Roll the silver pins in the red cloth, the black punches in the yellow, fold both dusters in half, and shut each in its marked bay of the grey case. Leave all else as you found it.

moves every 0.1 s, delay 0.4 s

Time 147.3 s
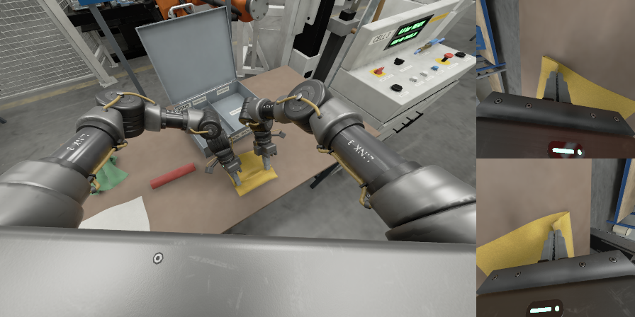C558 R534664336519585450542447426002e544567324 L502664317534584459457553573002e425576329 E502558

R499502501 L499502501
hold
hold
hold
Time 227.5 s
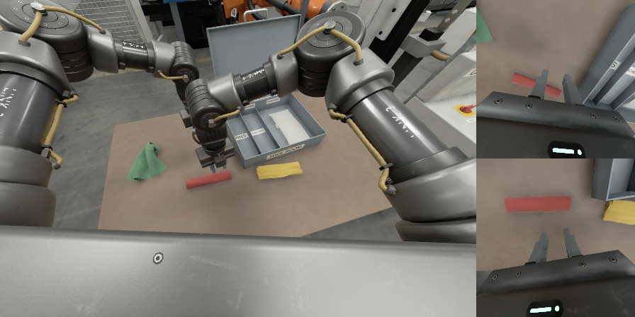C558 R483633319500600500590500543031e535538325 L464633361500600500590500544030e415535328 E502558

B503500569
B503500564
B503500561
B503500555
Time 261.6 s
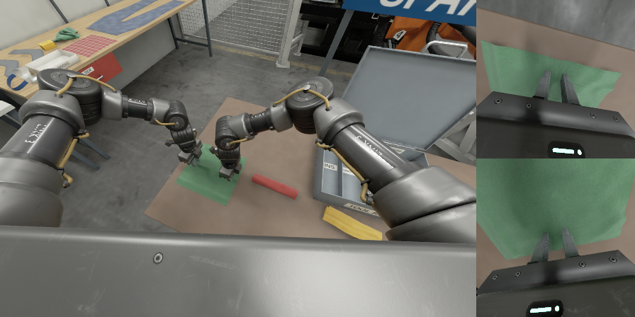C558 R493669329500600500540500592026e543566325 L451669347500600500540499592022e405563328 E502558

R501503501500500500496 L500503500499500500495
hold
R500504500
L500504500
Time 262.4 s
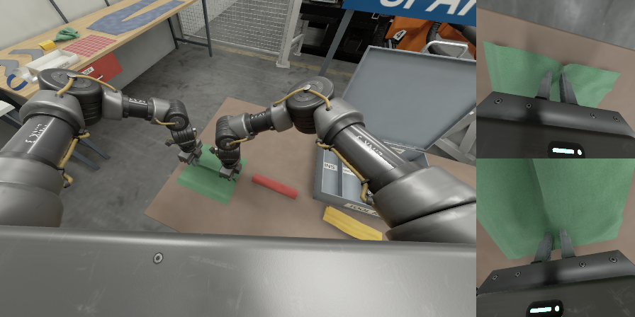C558 R493669329500600501540500592017e544566325 L451669347500600500540500592017e406563328 E502558

L500504500
R500504500
R500504500500501500496 L499504500500500500496
L499503500
R501503501
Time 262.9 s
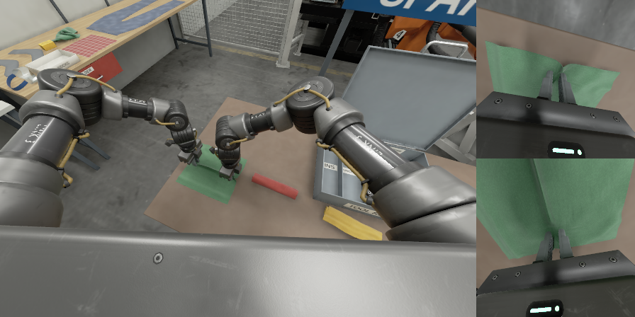C558 R493669329500600501539500592013e544566325 L451669347500600500540500592013e406563328 E502558

L499504500
R500504501500500500497 L499504500499500500497
hold
R501503500499500500505 L500504500500500500505
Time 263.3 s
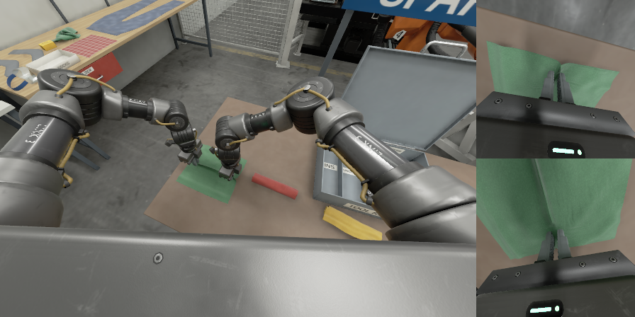C558 R493669328499600501540500592009e544566325 L451669347500600500540499592009e405563328 E502558

hold
R500503501500500500495 L499504500500500500495
R500504501
hold
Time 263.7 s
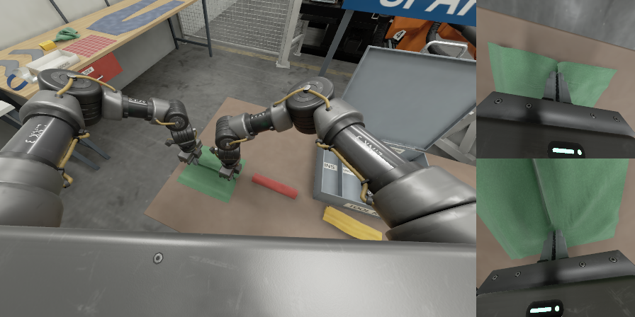C558 R493669329499600501540500592003e544566325 L451669347500600500540500592003e405563328 E502558

L499503500
R501503500
L499504500
hold
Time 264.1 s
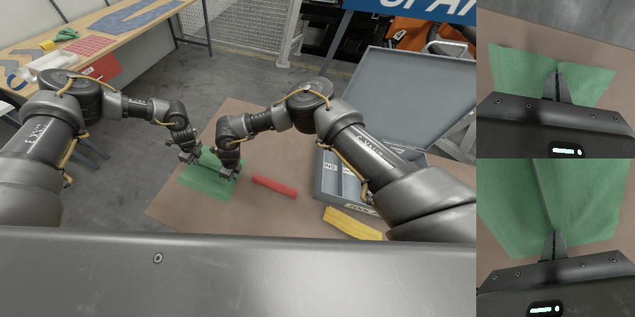C558 R493669329499600501540500592002e544566325 L451669347500600501540499592002e405563328 E502558

hold
hold
hold
hold
hold
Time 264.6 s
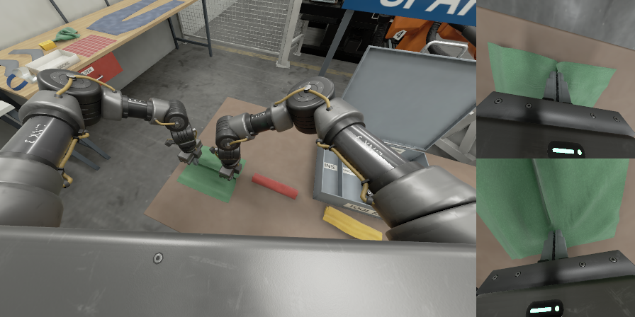C558 R493669328499600501540500592002e544566325 L451669347501600500540499592002e405563328 E502558

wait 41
R501498501499499499500 L499499500499500501500
R501492501 L499493500
R500487501 L500488500
R500485499 L500485500500501500500
R500481499 L500481499
R500477499 L500476500
R500474500 L501474500
R500474500 L500474500
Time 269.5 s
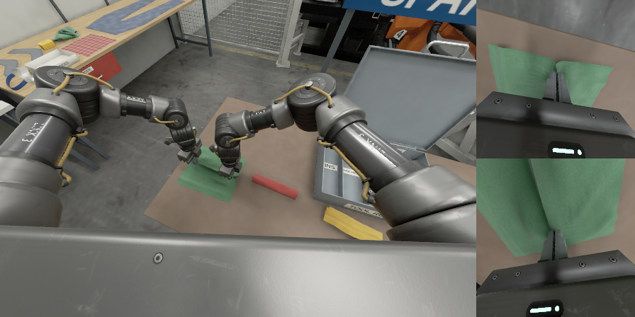C558 R493665328500600500539500592002e544562325 L451666346500600500540500592002e405560327 E502558

R500473500 L500473500
R500473499 L500473500
R500473500 L501473500e498479499
R501474500 L501474500e500478499
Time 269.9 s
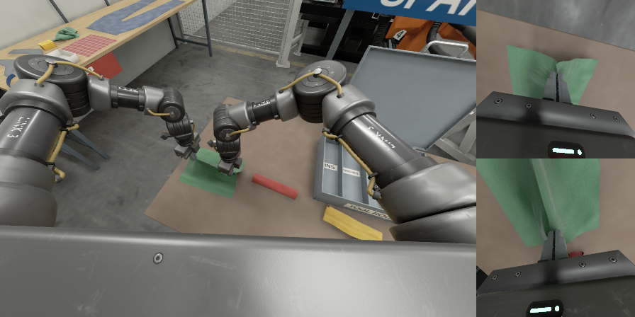C558 R493656328500600500539500592002e546555326 L451656346500600500540500591002e403553327 E502558

R501474500 L501474501
R501475500500502499500 L503475503499502500500
R500478497500507499500 L505478507500507500500
R499482494499511500500 L507481510500511500500
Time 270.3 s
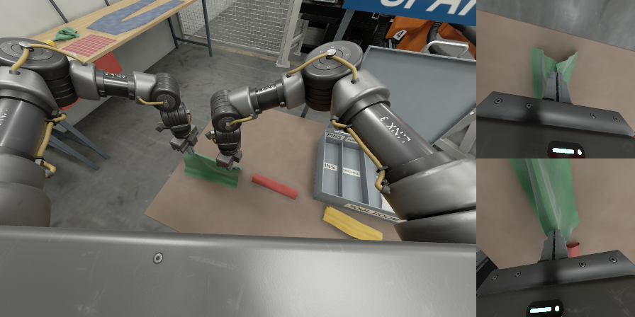C558 R493644328500600500539500592002e548547327 L451644346500600500540500591002e402544327 E502558

R498483493499513500500e499485498 L509483511500513500500
R498484493500514500500e498480497 L510484512500514500500
R498484493500514500500e498482497 L511484512500514500500
R498484494500513500500e500487498 L511484511500513500500
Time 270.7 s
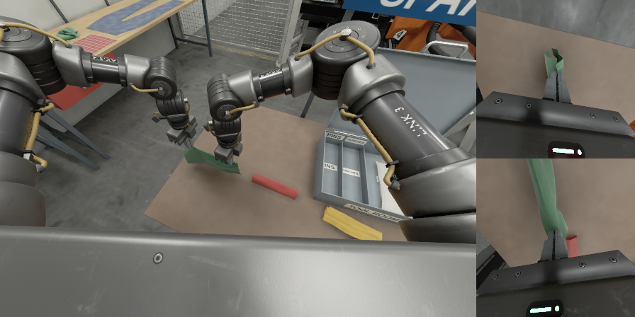C558 R493634328501600500545500589002e549541327 L452634349500600500546500589002e403538327 E502558

R498483495500513500500e499485497 L511483511500513500500
R497483495500514500500e496480495 L512483511500514500500
R496483495500514500500e496482495 L513483511500514500500
R496484495500513500500 L513484509500514500500
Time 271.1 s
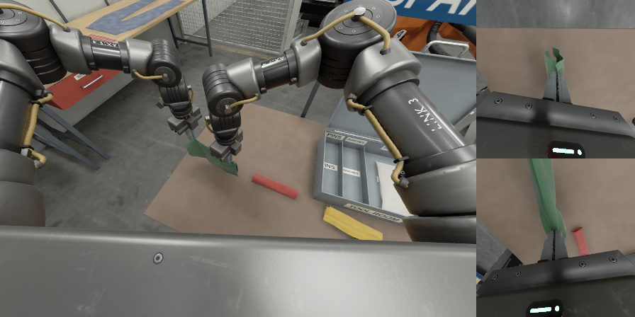C558 R492627325500600500562500578002e548533325 L456627353500600499563501578002e408532328 E502558

R496484496499513500500 L513484509501513500500
R496483497499514500500 L513483509501513500500
R495484498500514499500e496485495 L513484509500513500500
R495485498500512499500e494479492 L513485508500513500500
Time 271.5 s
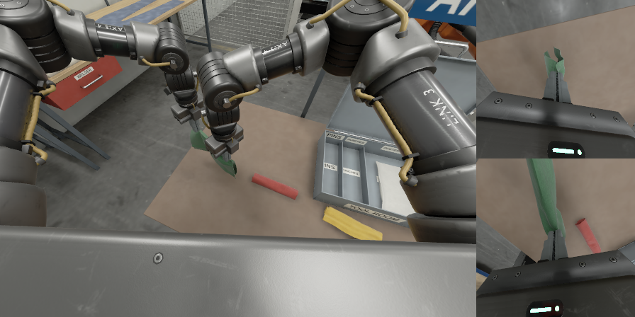C558 R491620323500600500577500564002e547527324 L462620358500600499577501564002e415527328 E502558

R497490498500508500500 L508490504500508500500
R499496499 L503496501500503500500
hold
hold
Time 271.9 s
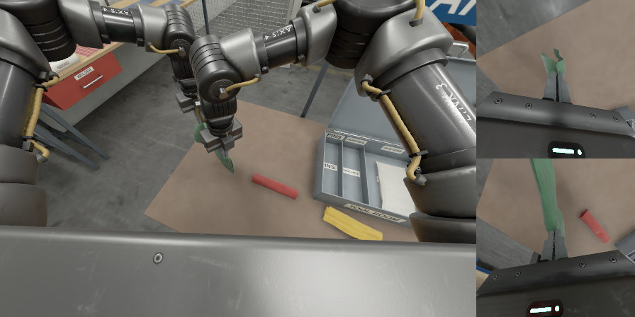C558 R489613322501600499588500548002e545521321 L467614362500600499588501547002e421523328 E502558

hold
hold
hold
L500499499
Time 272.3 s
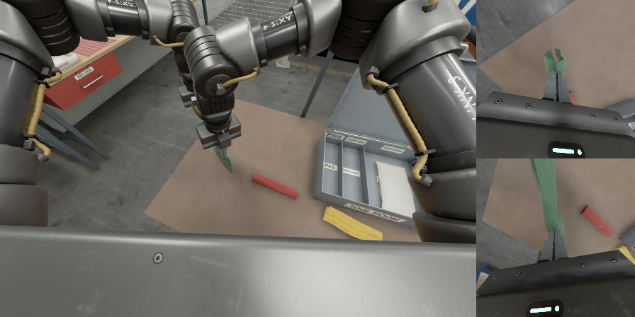C558 R488611321500600499590500544002e545519321 L469612362500600500590501543002e422522328 E502558

hold
hold
hold
L500500500
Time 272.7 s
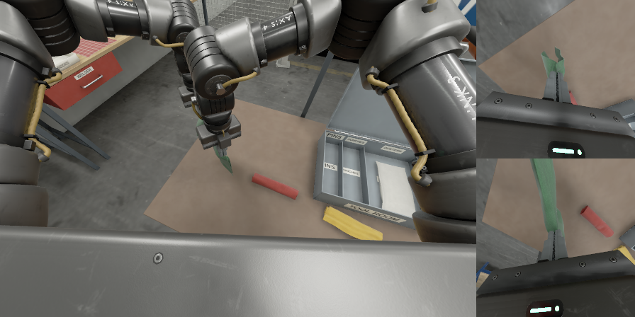C558 R488611321500600499590500544002e545520321 L469612362500600500590501543002e422522328 E502558

hold
hold
hold
hold
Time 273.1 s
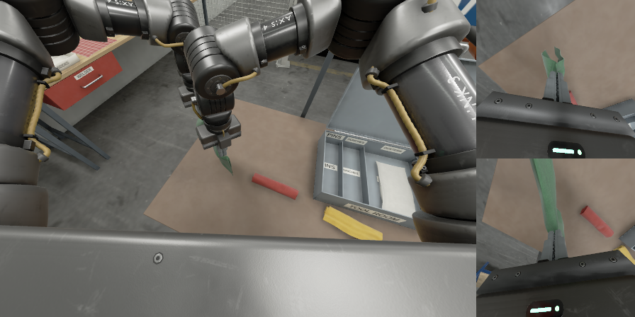C558 R488611321500600499590500544002e545519321 L469612362500600499590501543002e422522328 E502558

hold
hold
B500500498
B500500494
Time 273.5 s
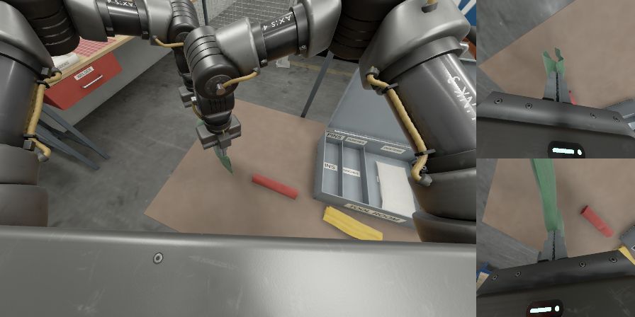C558 R488611321500600499590500544002e545520321 L469612362500600500590501543002e422522328 E502558

B500500488
B500500482
B500500476
B500500469
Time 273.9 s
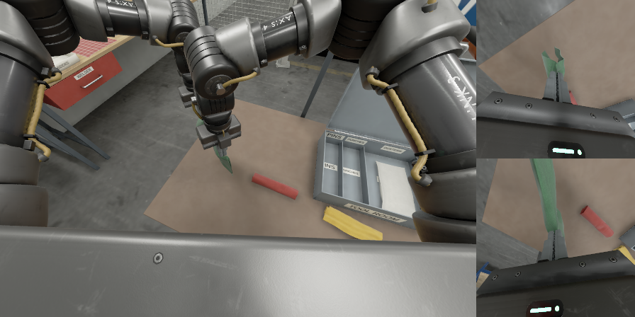C558 R488611321500600499590500544002e546520321 L469612362500600500590501543002e423522328 E502558

L502500500 B500500464
R501500500 B500500459
B500500454
B500500449
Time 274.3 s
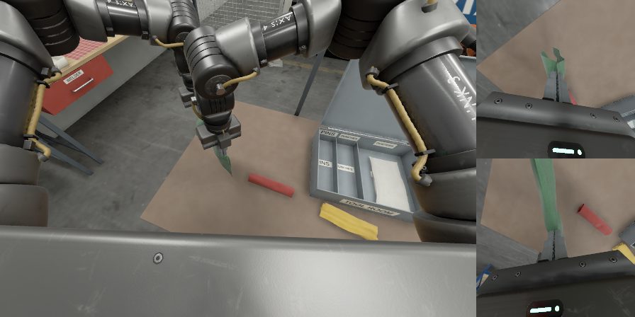C558 R488611321500600499590500544002e547520320 L469612362500600500590500543002e424522329 E502558

R501500499 B500500444
L501499500 B500500439
B500500434
R501499500 B500500430
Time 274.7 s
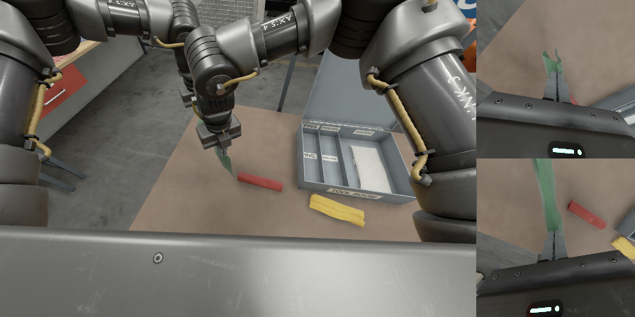C558 R488611321500600499590500544002e548520320 L469612362500600499590501543002e425522330 E502558

B500500428
B500500425
R500500499 B500500421
B500500418
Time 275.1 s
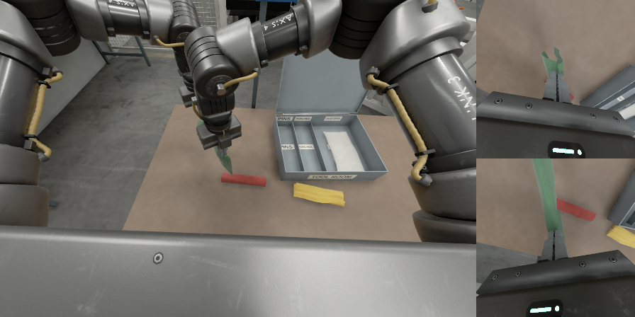C558 R489611321500600499590500544001e549520320 L469612363500600499590501543002e426522330 E502558

B500500418
B500500416
L501500499 B500500413
B500500414
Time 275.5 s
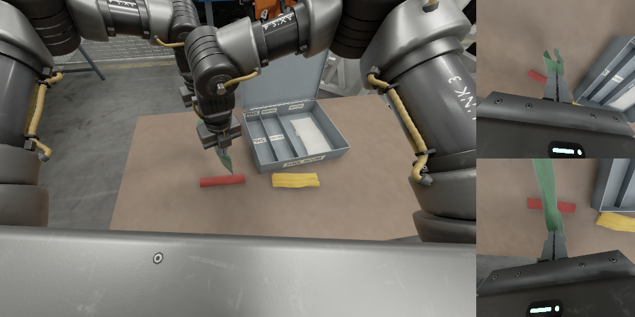C558 R489611321500600499590500544001e549520320 L469612363500600499590501543002e426522330 E502558

B500500412
B500500413
B500500414
B500500415
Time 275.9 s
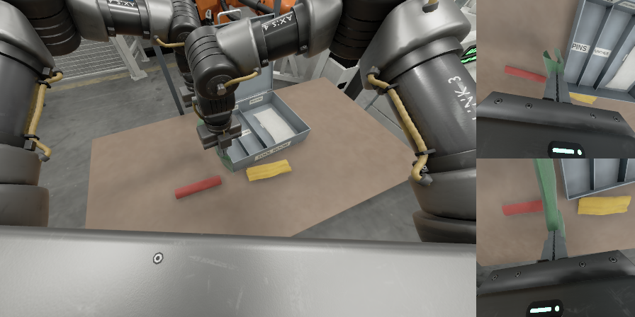C558 R489611321500600499590500544001e549520319 L469612362500600499590501543002e426522331 E502558

B500500416
B500500418
B500500420
B500500421
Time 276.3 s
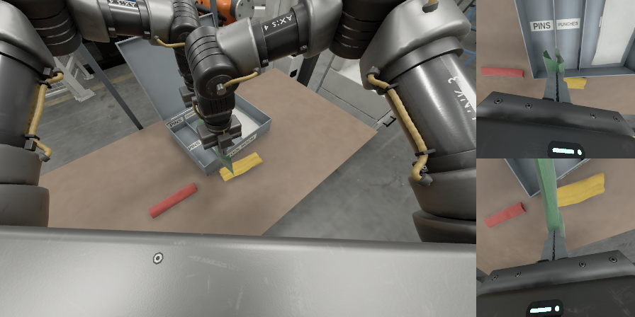C558 R489611321500600499590500544001e549520319 L469612362500600499590501543002e426522330 E502558

B500500426
B500500429
L499499499 B500500433
B500500438
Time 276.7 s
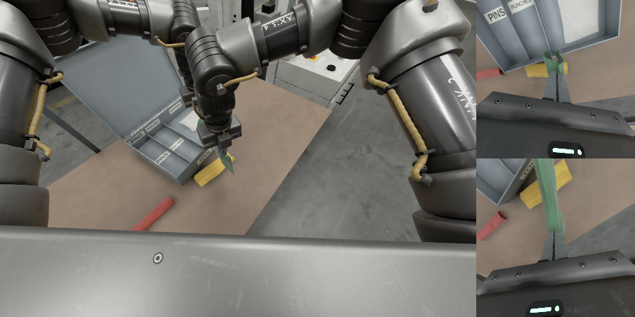C558 R489611321500600499590500544001e549520320 L469612362500600499590501543002e426522330 E502558

B500500441
B500500446
B500500452
L499500500 B500500456
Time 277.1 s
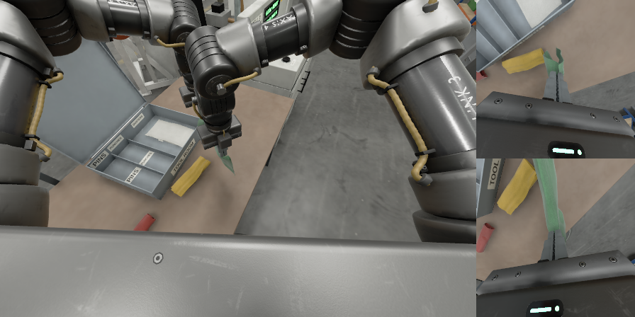C558 R488611321500600499590500544001e548520320 L469612362499600499590501543002e425522330 E502558

B500500461
B500500467
B500500473
R499500500 B500500479
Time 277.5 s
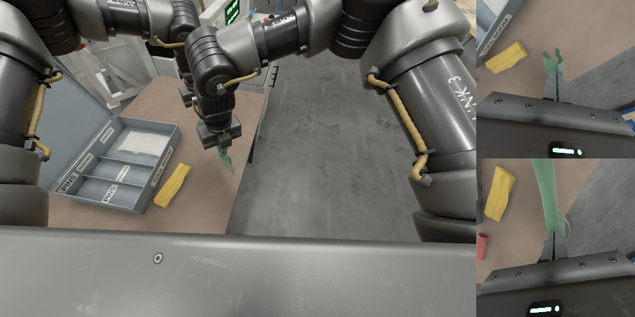C558 R488611321500600499590500544001e547520320 L469612362499600499590501543002e424522329 E502558

B500500484
L498500499 B500500491
R499500499
B502500500
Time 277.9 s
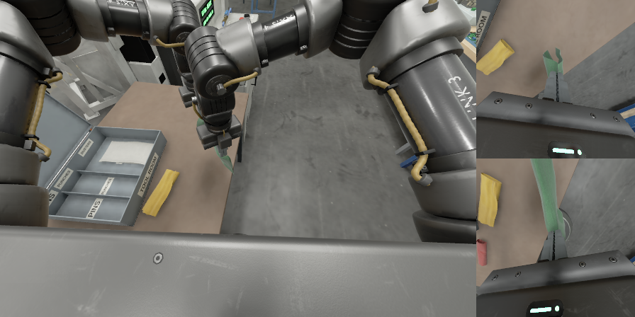C558 R488611321500600499590500544001e546520321 L469612362499600499590501543002e423522329 E502558

B504500500
B506500500
B508500500
B509500501
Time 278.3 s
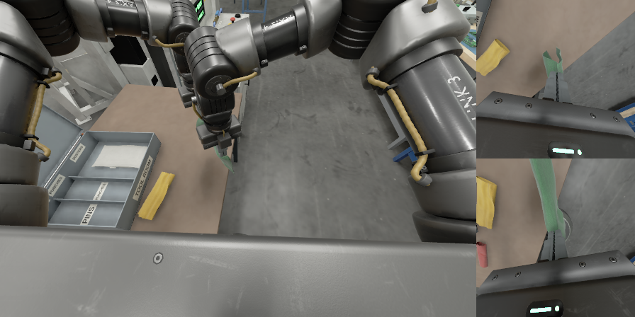C558 R488611321500600499590500544001e545520321 L468612362500600500590501543002e422522328 E502558

B509500501
B509500500
B508500500
B505500500
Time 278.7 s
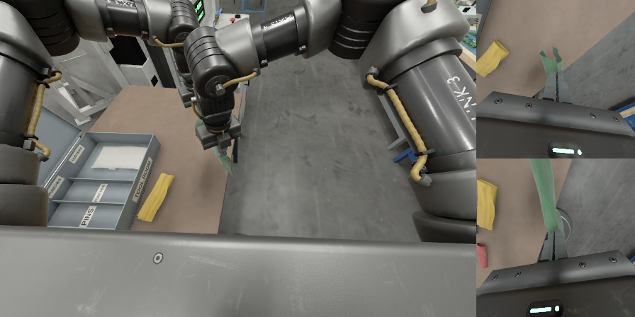C558 R488611321500600499590500544001e545520322 L468612362500600500590501543002e422522329 E502558

hold
R500499499
hold
hold
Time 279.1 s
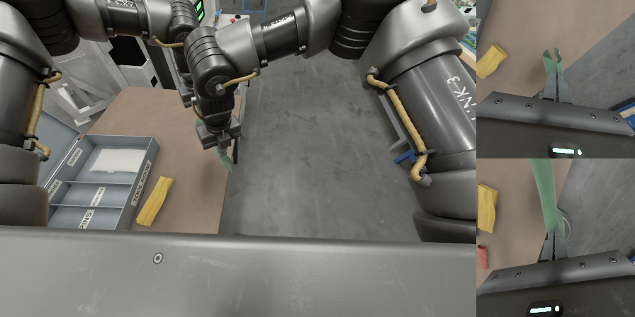C558 R488612321500600499590500544001e545520321 L469612362500600499590501543002e422522328 E502558

hold
hold
B493500502
B488500503
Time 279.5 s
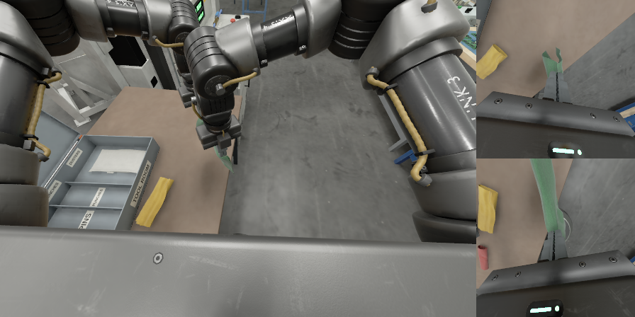C558 R488611321500600499590500544001e545520321 L468612362500600500590501543002e422522328 E502558

hold
hold
hold
hold
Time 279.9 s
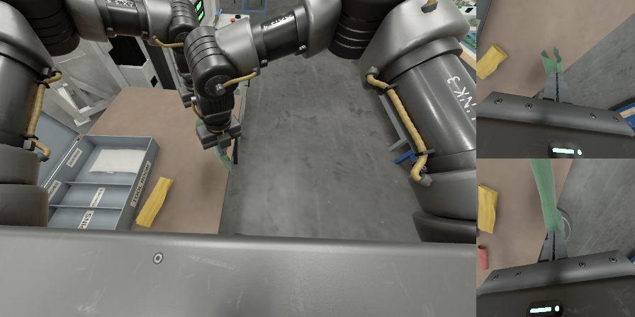C558 R488612321500600499590500544001e545519319 L468612362500600499590501543002e422522326 E502558

hold
hold
hold
hold
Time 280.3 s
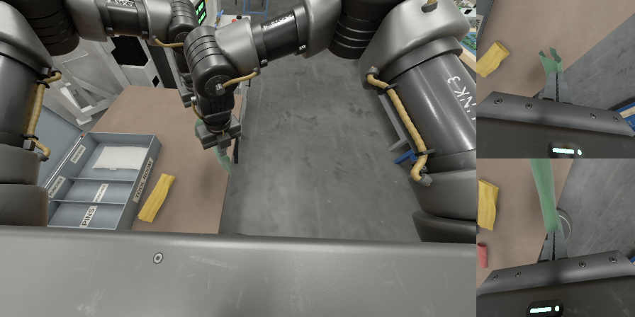C558 R488611321500600499590500544001e545520321 L468612362500600500590500543002e422522328 E502558

hold
hold
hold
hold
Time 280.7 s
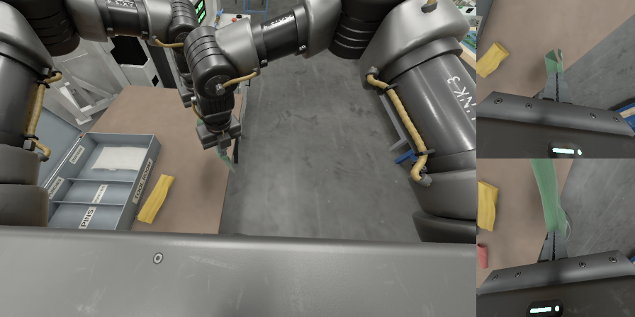C558 R488611322500600499590500544001e545520322 L469611363500600500590500543002e422522329 E502558

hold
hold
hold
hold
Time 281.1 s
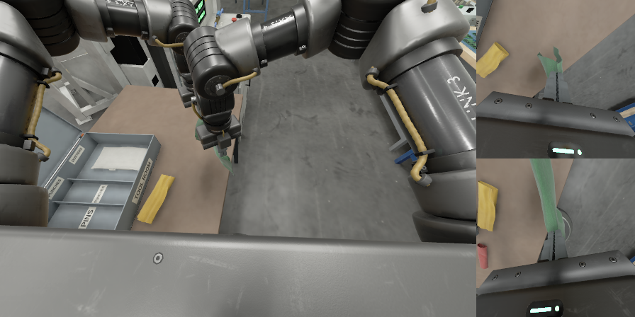C558 R488611321500600499590500544001e545520321 L468612362500600499590501543002e422522328 E502558

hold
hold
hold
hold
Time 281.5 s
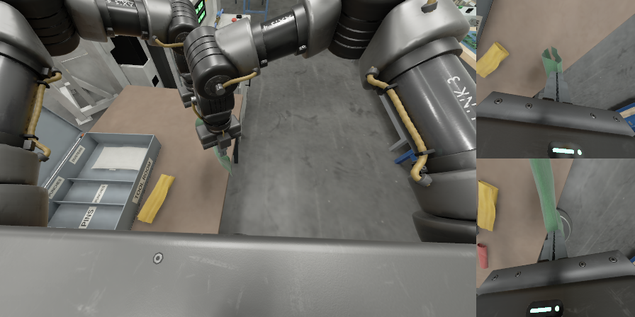C558 R488611321500600499590500544001e545520321 L468612362500600500590501543002e422522328 E502558

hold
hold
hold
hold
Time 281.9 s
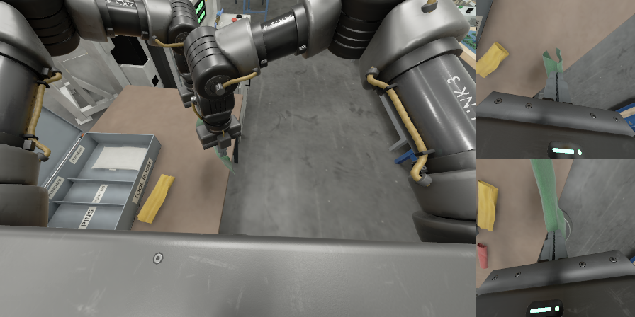C558 R488611321500600499590500544001e545520321 L468612362500600500590501543002e422522328 E502558

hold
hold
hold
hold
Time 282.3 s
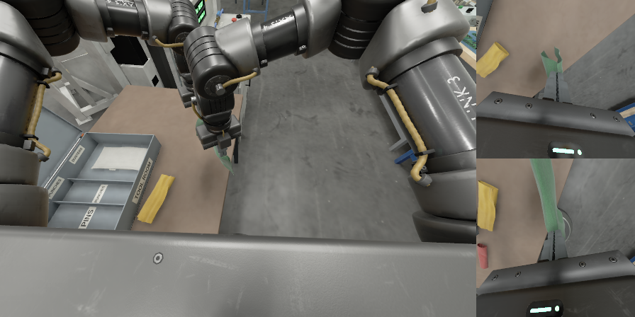C558 R488611321500600499590500544001e545520321 L468612362500600499590501543002e422522328 E502558

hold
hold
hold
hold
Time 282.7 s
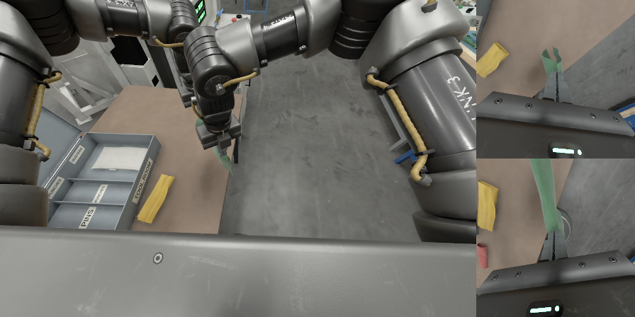C558 R488611321500600499590500544001e545520321 L468612362500600500590501543002e422522328 E502558

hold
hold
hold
B500500501
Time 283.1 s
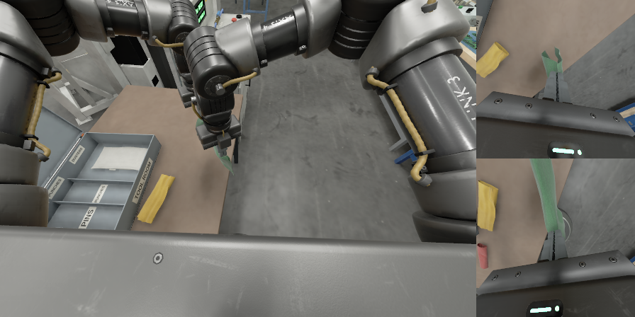C558 R488611321500600499590500544001e545520321 L468612362500600500590501543002e422522328 E502558

B502500507
B506500516
B509500527
L498501501 B512500537
R498500501 B516501546
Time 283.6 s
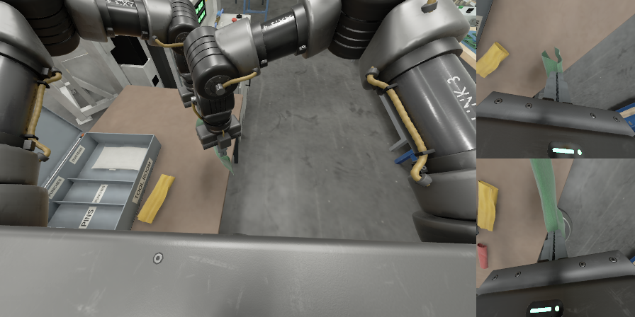C558 R488611321500600499590500544001e545520321 L468612362499600500590501543002e422522328 E502558

R498500500 L498500500 B519501554
B521501562
L499500500 B523501567
B525502574
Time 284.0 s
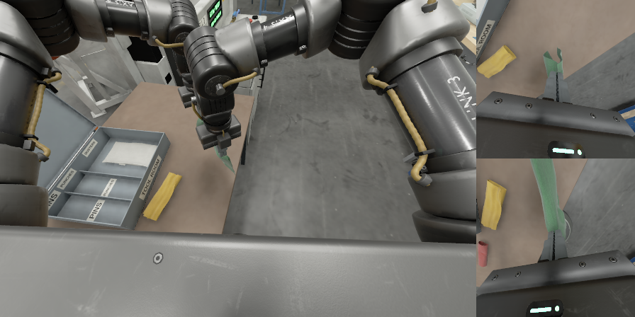C558 R488611321500600499590500544001e545520321 L468612362499600500590501543002e422522328 E502558

R498500500 L498500500 B526502576
B527502579
B528502580
R500500499500499500500 L500500499500499500500 B527502581
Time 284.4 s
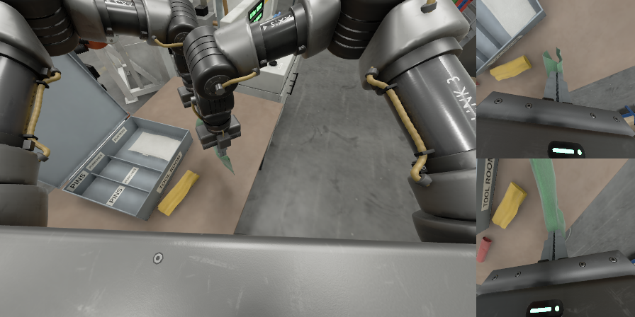C558 R488611321500600499590500544001e545520321 L468612362499600500590501543002e421522328 E502558

B527502580
B526502575
R500499499 B525502573
B523502568
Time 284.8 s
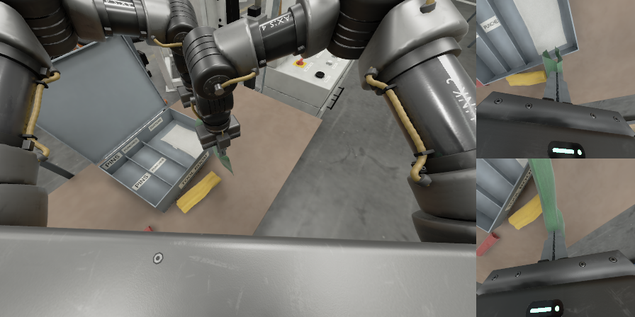C558 R488611321500600499590500544001e545520321 L468612362500600499590501543002e421522328 E502558

B521502561
L501499500 B518501552
B516501545
R502499499 B513501536
